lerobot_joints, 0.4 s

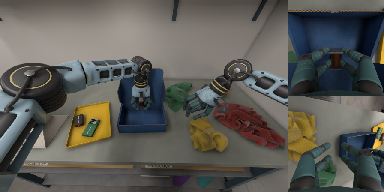R joints 95 66 -85 107 -66 81 131, 451 -203 966, -1 43 -90, -1 90 43, 24, tips 18 -20 131, 19 20 131, -19 20 131, -19 -20 131. L joints 107 7 -111 65 -67 81 144, 540 12 918, 0 0 -100, -1 100 0, 26, tips 18 20 130, 19 -22 131, -19 -17 131, -19 16 131. Torso joints 619. Base. Camera 139 -2 1328, 76 0 -65, 0 -100 0
{"right_j1.pos": 95.1, "right_j2.pos": 66.1, "right_j3.pos": -85.5, "right_j4.pos": 107.4, "right_j5.pos": -66.3, "right_j6.pos": 81.4, "right_j7.pos": 130.9, "right_grip.pos": 22, "right_thumb_x.pos": 18.5, "right_thumb_y.pos": -20.5, "right_thumb_z.pos": 131.3, "right_index_x.pos": 18.6, "right_index_y.pos": 20.2, "right_index_z.pos": 130.8, "right_middle_x.pos": -18.6, "right_middle_y.pos": 20.3, "right_middle_z.pos": 130.8, "right_ring_x.pos": -18.6, "right_ring_y.pos": -20.0, "right_ring_z.pos": 130.8, "left_j1.pos": 106.7, "left_j2.pos": 6.7, "left_j3.pos": -110.5, "left_j4.pos": 65.3, "left_j5.pos": -67.2, "left_j6.pos": 80.7, "left_j7.pos": 144.4, "left_grip.pos": 23, "left_thumb_x.pos": 18.4, "left_thumb_y.pos": 20.1, "left_thumb_z.pos": 130.0, "left_index_x.pos": 18.6, "left_index_y.pos": -22.1, "left_index_z.pos": 130.7, "left_middle_x.pos": -18.6, "left_middle_y.pos": -17.0, "left_middle_z.pos": 130.5, "left_ring_x.pos": -18.6, "left_ring_y.pos": 16.2, "left_ring_z.pos": 130.5, "t1.pos": 619.4, "forward.pos": 0.0, "left.pos": 0.0, "turn_left.pos": 0.0}

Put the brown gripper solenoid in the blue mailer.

{"right_j1.pos": 95.1, "right_j2.pos": 66.1, "right_j3.pos": -85.5, "right_j4.pos": 107.4, "right_j5.pos": -66.3, "right_j6.pos": 81.4, "right_j7.pos": 130.9, "right_grip.pos": 22, "right_thumb_x.pos": 18.4, "right_thumb_y.pos": -19.8, "right_thumb_z.pos": 131.0, "right_index_x.pos": 18.6, "right_index_y.pos": 20.8, "right_index_z.pos": 131.2, "right_middle_x.pos": -18.6, "right_middle_y.pos": 20.1, "right_middle_z.pos": 131.1, "right_ring_x.pos": -18.6, "right_ring_y.pos": -20.1, "right_ring_z.pos": 130.8, "left_j1.pos": 101.3, "left_j2.pos": 6.3, "left_j3.pos": -113.4, "left_j4.pos": 65.9, "left_j5.pos": -70.4, "left_j6.pos": 74.8, "left_j7.pos": 145.4, "left_grip.pos": 10, "left_thumb_x.pos": 18.3, "left_thumb_y.pos": 5.9, "left_thumb_z.pos": 124.5, "left_index_x.pos": 18.6, "left_index_y.pos": 1.9, "left_index_z.pos": 120.8, "left_middle_x.pos": -18.6, "left_middle_y.pos": 5.8, "left_middle_z.pos": 120.2, "left_ring_x.pos": -18.6, "left_ring_y.pos": -6.0, "left_ring_z.pos": 120.4, "t1.pos": 619.4, "forward.pos": 0.0, "left.pos": 0.1, "turn_left.pos": 0.0}
